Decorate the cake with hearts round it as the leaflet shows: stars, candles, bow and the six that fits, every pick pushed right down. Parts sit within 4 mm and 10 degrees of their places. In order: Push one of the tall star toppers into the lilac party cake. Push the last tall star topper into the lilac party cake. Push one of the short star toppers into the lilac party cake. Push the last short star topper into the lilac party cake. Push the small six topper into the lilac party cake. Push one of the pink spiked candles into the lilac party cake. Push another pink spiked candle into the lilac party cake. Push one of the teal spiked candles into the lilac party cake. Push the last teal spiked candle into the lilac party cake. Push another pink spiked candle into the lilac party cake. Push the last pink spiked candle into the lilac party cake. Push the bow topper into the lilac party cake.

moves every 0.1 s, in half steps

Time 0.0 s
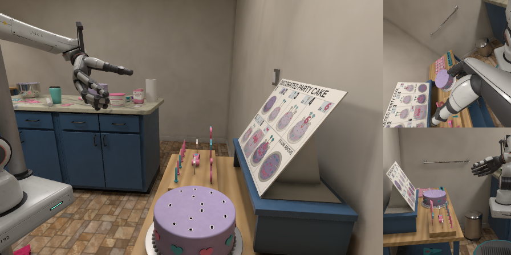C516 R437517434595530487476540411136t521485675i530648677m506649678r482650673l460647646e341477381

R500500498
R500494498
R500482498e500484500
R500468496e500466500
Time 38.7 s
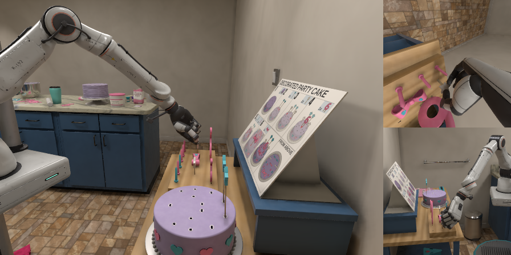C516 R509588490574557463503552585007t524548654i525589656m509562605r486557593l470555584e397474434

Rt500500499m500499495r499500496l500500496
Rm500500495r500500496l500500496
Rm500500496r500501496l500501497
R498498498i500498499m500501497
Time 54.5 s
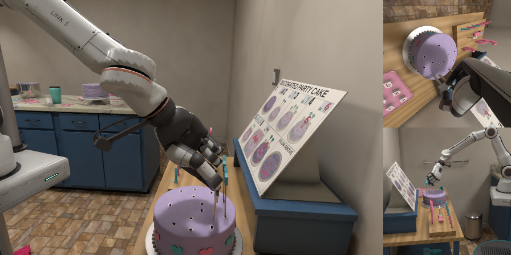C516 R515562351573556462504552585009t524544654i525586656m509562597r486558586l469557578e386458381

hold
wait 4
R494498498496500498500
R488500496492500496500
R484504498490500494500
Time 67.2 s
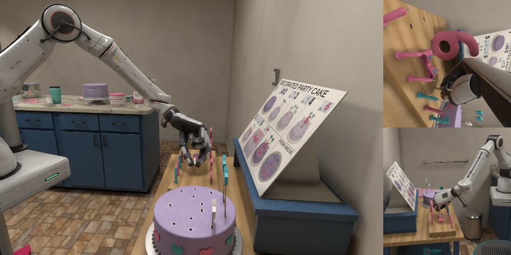C516 R504588440507574433599500510005t521552677i534579679m509578678r486557594l470556584e399474431

Rt500501500i499498499m500498500
Rt500505498i499496498m500500499r500500498l500500499
Rr500500496l500501497
R498494498r500500496
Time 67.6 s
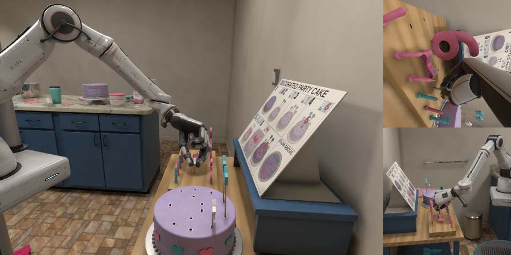C516 R504588440507574433599500510004t521553676i534579678m509578678r486557592l470556583e399474431

R498484498t500503499r500501496l500501497
R496474498
R496466498
R498462500
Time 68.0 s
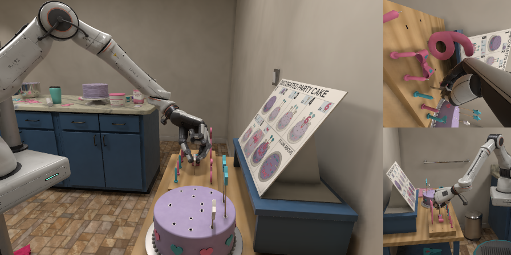C516 R503583439507574433599500510004t521553676i534578678m509578678r486558588l469557580e397471429

R498460498
R500456488500502500500
R501454472500504500500i500498500m499498499r500500499l501500499
R505450450500506500500
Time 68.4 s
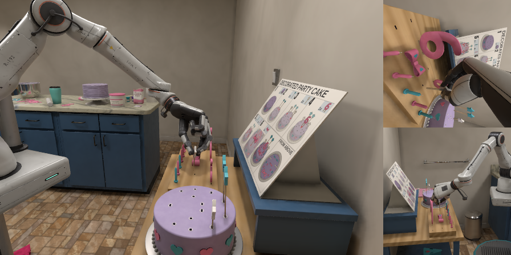C516 R504575437506574433600500509004t521552676i534577678m509578678r486558588l470557580e394468426

R508444428500508500500
R510442416500508500500
R510444410498508500500
R509452404498510500500
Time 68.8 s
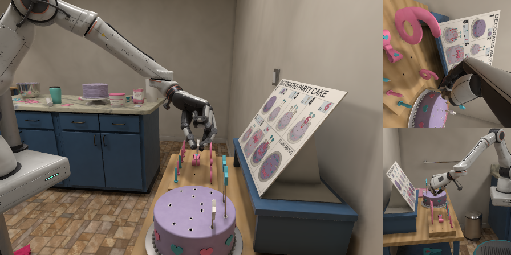C516 R505564422503574433600500504004t521552676i534577679m508578678r486558587l470557579e391462417

R509460404498510500500
R509470400498510498500
R509484404498510498500
R508498416498508500500
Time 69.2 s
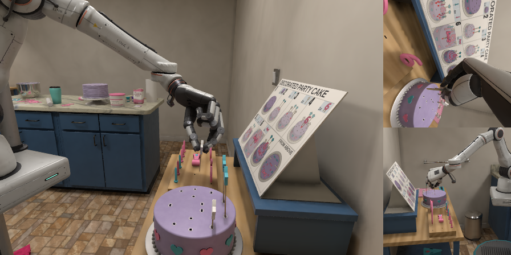C516 R508557398497574432600499496004t521552676i534577679m508578678r486558587l470557579e389460410

R506506434500506500500
R503512454500504498500
R501516470498502498500
R500514484
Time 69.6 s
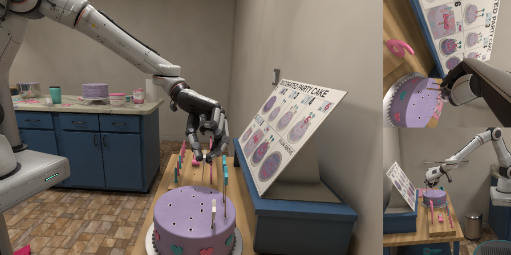C516 R509559387495574433600499492004t521552676i534577679m508578678r486558587l470557579e391460407

R498510492
R496504496
hold
R498498498
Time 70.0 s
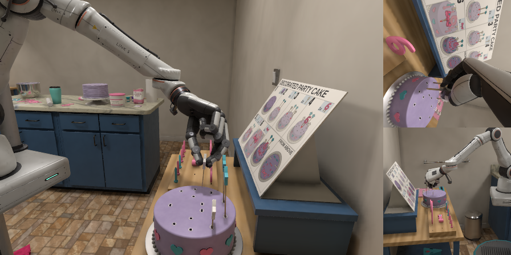C516 R509561386495573432600499492004t521552676i534577679m508578678r486558587l470557579e392460407

hold
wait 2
Rt502504499i499498499
hold
hold
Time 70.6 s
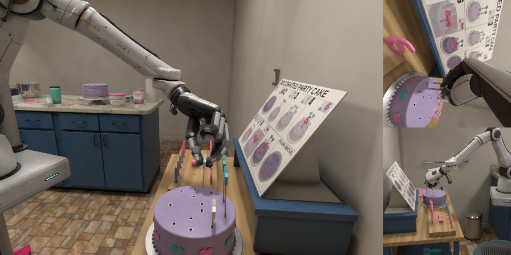C516 R509561386495573432600499492004t521552676i534577678m508578678r486558587l470557579e392461407

R502498500502498498500
R508500500504498496500
R510502498504498494500
R510504498504498494500
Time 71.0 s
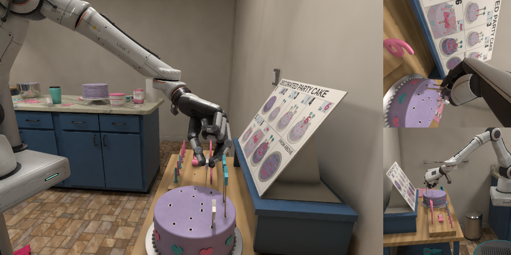C516 R511561386497574433600497493004t521552676i534577678m508578678r486558587l470557579e392461406

R508506498
R508508496502498496500
R506506496502498496500
R502504494
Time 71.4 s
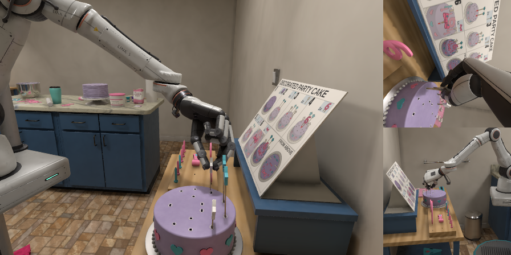C516 R514564385501576435600494494004t521552676i534577678m508578678r486558587l470557579e393461406

R500502494
R500502494
R500502494
R500504494
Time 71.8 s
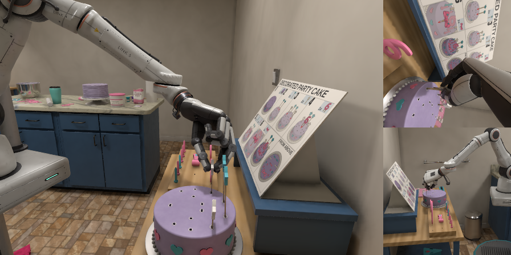C516 R514565384501576435600494495004t521552676i534577678m508578678r486558587l470557579e394462406

R498504496
R496506500
R496506502
R496506502
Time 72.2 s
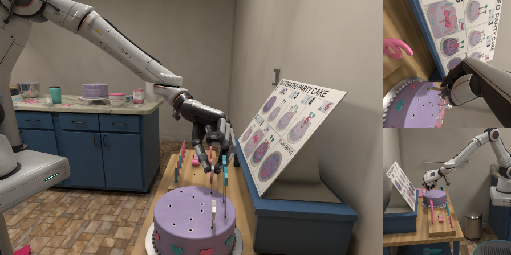C516 R514565384501575434600494495004t521552676i534577678m508578677r486558587l470557579e395462406

hold
R496502498
hold
hold
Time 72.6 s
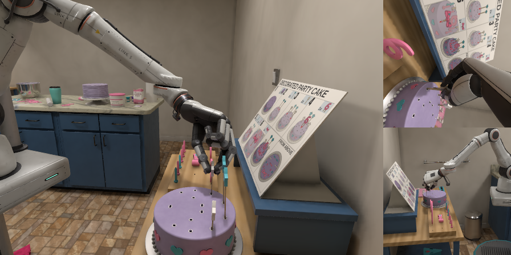C516 R514566385501576434600494495004t521552676i534577678m508578677r486558587l470557579e395462406

hold
R492492500
R490486500498502502500
R486484502496504506500t500504500
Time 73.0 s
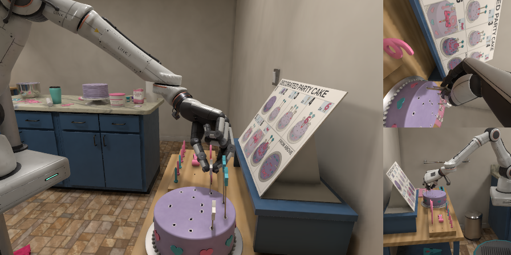C516 R513565385500575434600495494004t521552676i534577678m508578677r486558587l470557579e394462406

R486490502496504508500
R488494502496502506500
R492496500498502504500
hold
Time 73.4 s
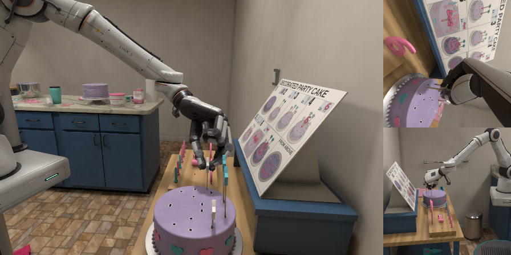C516 R511564385495573432600499492004t521552677i534577678m508578678r486558587l470557579e394462407

hold
hold
hold
hold
R496496498
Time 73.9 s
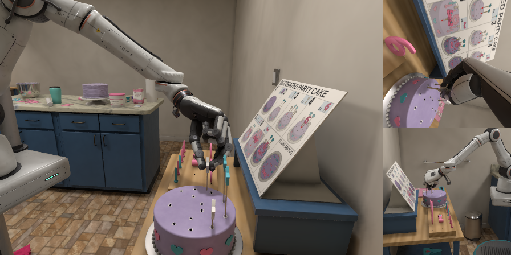C516 R511564385495574432600500492004t521552677i534577678m508578678r486558587l470557579e394462407

R496496496
hold
hold
hold
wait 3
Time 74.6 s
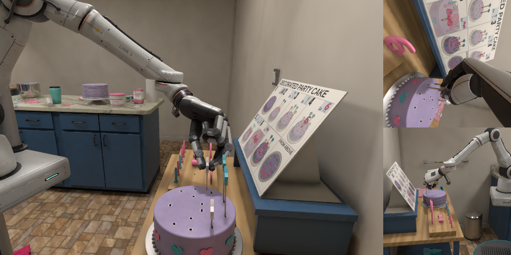C516 R511563385495574432600500492004t521552677i534577678m508578678r486558587l470557579e394462407

R504498500
R510498500500502502500
R512500500502504504500
R512498500
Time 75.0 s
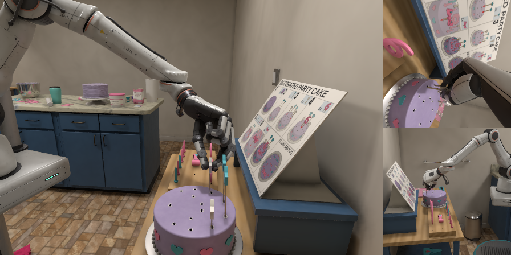C516 R513564385492574433599502490004t521552677i534577678m508578678r486558587l470557579e396463407

R508500496
R502502494
R500502492
R500502492
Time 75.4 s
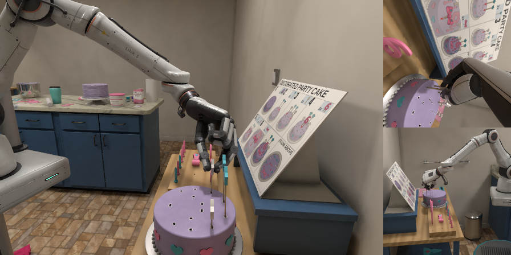C516 R514565384492574433599502490004t521552677i534577678m508578678r486558587l470557579e398464407

R500502494
R500502496
R498502498
R496504500
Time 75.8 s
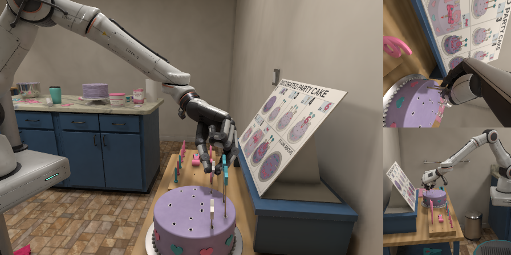C516 R515565384492574433599501490004t521552677i534577678m508578678r486558587l470557579e398465407

R496504502
R496502502
R496500500
hold
hold
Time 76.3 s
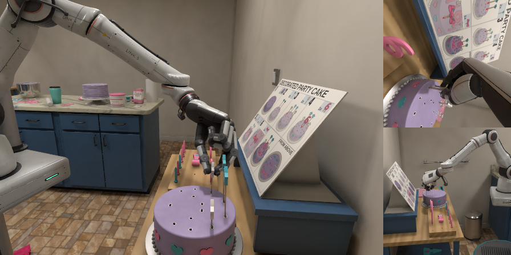C516 R515566384492574433600501490004t521552677i534577678m508578678r486558587l470557579e398465407

R498504500498502498500
R496510502496502498500
R496514502
R496512498
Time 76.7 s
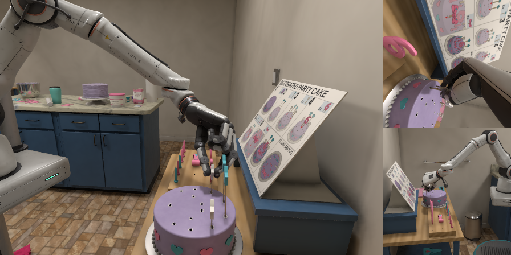C516 R515568385492573432599501489004t521552677i534577678m508578678r486558587l470557579e400466408

R496514496
R498512498
R498510498
R498506498t500503499i500499500m500499500
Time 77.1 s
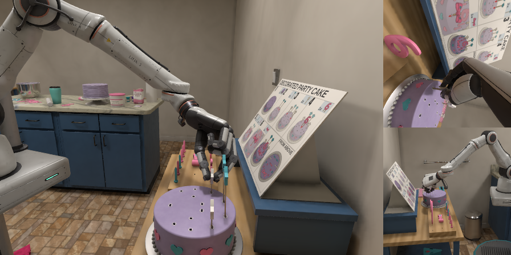C516 R515572384492573432599501489004t521552677i534577678m508578678r486558587l470557579e401467408

R496504498t500501500
R498502500t500499500i500501500m500501500
R498500500t500498500
Rt500498500i500502500m500502500
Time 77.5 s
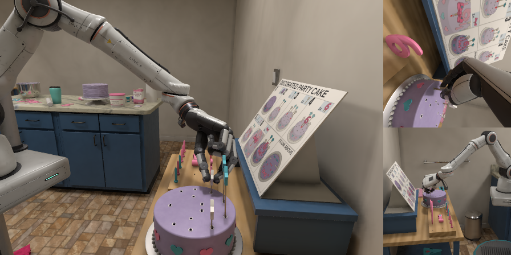C516 R515573384492573432599501489006t521551677i534578678m509579678r486558587l470557579e401467408

Rt500497500i500503500m500503500
Rt500495500i500507500m500506500r500500502l500500501
Rr500500503l500499502
Rt501498499l500499502
